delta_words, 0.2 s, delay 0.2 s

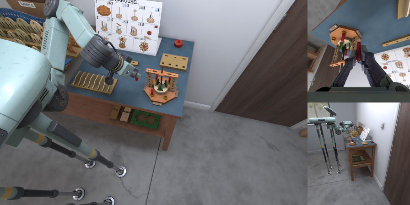R -78 528 459, 37 84 39, -72 -1 69, 12. Base. Camera 1541, 0 86 51, 100 0 0

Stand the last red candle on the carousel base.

R right 68 down 36 near 48 tipaway 0 close 5
